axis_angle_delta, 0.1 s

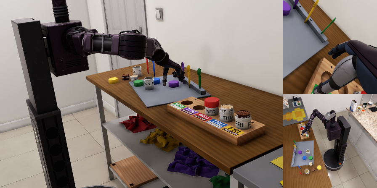R 435 -265 125, 1 -2 -100, 100 0 1, 75, tips 12 -4 105, 20 83 105, 6 83 105, -8 33 55, -18 33 50. Base. Camera -275 -1372 549, 42 84 -34, 88 -47 -9

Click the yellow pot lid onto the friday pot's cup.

position: -0.6 6.1 0.0; rotation: 0.03 -0.01 1.00 9.6; gripper: 7.5; index: 0.0 0.0 0.0; middle: 0.0 0.1 0.0; ring: 0.0 0.0 0.0; little: 0.1 0.0 -0.1
base: 0.0 0.0 0.0
